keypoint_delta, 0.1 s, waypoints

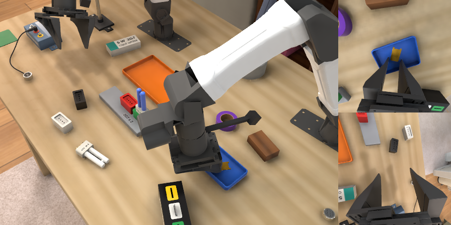R -254 555 759, -8 86 -51, -72 -40 -57, 75. L 105 654 448, 15 99 4, 15 1 -99, 29. Camera 1473, 0 73 68, 100 0 0

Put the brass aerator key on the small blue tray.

L516450487446503492449500502
